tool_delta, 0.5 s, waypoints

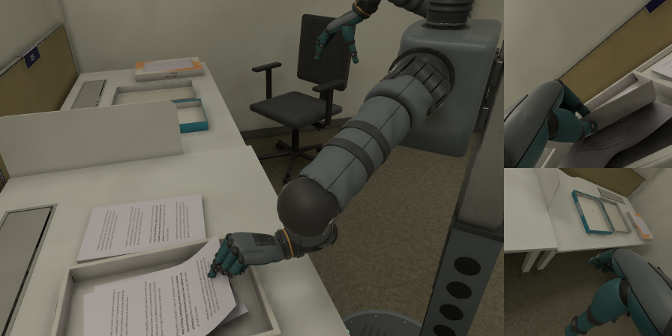R 241 291 1134, 0 100 0, -85 0 53, 96, tips 15 -12 123, 21 106 124, 4 106 125, -13 107 122, -28 104 102. L -88 549 532, -68 71 -18, 68 71 18, 0, tips 15 -40 125, 16 -53 126, 6 -45 63, -10 -43 56, -22 -42 51. Camera 1369, -2 51 86, 100 3 0

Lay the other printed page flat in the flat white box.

R500500500500500500500t500500500 L500527519490500500500t501486495i502515494m500500501r500500500l501501501
